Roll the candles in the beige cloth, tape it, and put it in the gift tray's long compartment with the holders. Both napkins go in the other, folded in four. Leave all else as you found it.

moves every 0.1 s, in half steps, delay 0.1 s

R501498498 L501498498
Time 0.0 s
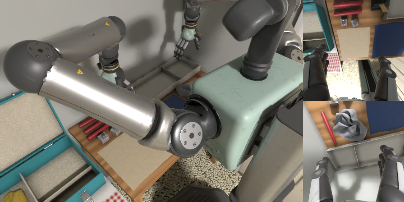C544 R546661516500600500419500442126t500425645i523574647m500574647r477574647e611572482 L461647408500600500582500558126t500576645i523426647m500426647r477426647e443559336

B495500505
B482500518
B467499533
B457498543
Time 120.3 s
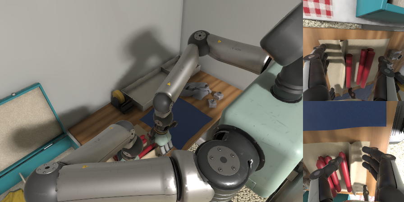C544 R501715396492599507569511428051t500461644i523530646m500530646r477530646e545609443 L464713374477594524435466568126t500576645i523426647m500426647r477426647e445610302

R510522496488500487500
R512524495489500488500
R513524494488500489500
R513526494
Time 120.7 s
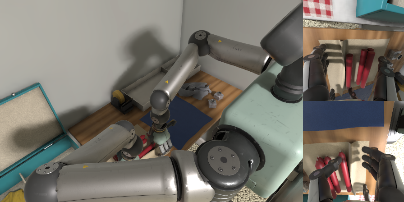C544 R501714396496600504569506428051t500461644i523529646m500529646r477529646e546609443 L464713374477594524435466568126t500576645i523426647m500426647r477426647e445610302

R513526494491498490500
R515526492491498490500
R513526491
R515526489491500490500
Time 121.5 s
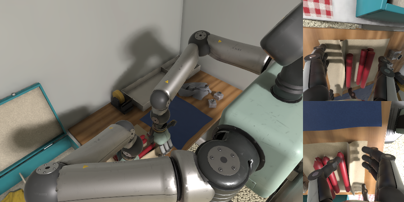C544 R502714395497600503569504428054t500458644i523529646m500529646r477529646e546609444 L464713374477594524435466568126t500576645i523426647m500426647r477426647e445610302

R516526491 Li500500499
R516526491489500488500
hold
hold
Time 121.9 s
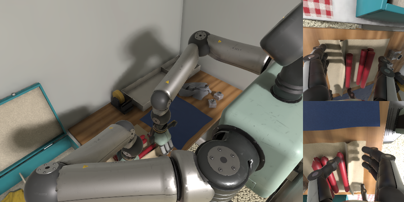C544 R502714394497600502569503428054t500457644i523529646m500529646r477529646e546610444 L464713374477594524435466568126t500576645i523426646m500426647r477426647e445610302

hold
hold
hold
Li500499500
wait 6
Lm500499500
hold
hold
Li500500501
hold
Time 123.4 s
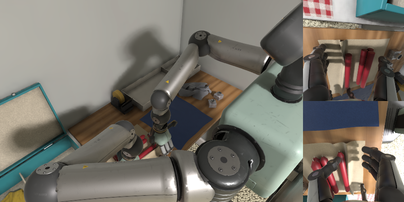C544 R502714394498600502569503428053t500458643i523529646m500529646r477529646e546610444 L464713374477594524435466568126t500576645i523426646m500426647r477426647e445610302

hold
Li500501500
Lm500501500
hold
hold
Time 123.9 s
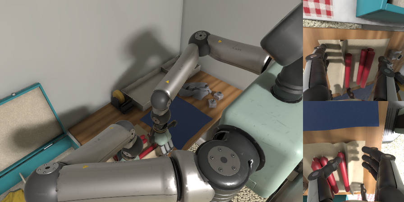C544 R502714394498600502569503428053t500458643i523529646m500529646r477529646e546610444 L465713374477594524435466568126t500576645i523426647m500425647r477426647e445610302

hold
Li500501500
hold
hold
Li500501500
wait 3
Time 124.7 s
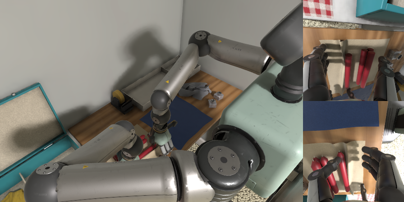C544 R502714394498600502569503428053t500458643i523529646m500529646r477529646e546610444 L464713374477594524435466568126t500576645i523426647m500426647r477426647e445610302

hold
Li500499500
hold
hold
hold
hold
Lm500499500
hold
hold
hold
hold
Lm500501500
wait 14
Lm500499499
hold
hold
Lm500500501
Lm500500501
hold
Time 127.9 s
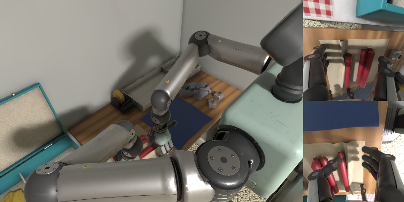C544 R502714394498600502569503428053t500458643i523529646m500529646r477529646e546610444 L464713374477594524435466568126t500576645i523426647m500425646r477426647e445610302

Lm500501500
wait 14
Li500500499
hold
hold
hold
Li500500501
hold
